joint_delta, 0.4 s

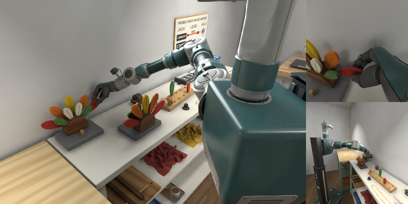R joints 57 98 -83 88 137 -10 6, 500 -562 112, 50 44 -75, 73 -67 9, 3, tips 15 37 124, 24 56 125, 7 54 126, -10 43 56, -22 42 51. Torso joints 711. Base. Camera 244 363 619, -2 -88 -48, -100 2 0

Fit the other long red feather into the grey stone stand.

R475489520501468512535497t502512496i499495498m499492496r500500500l501500500 B500500500
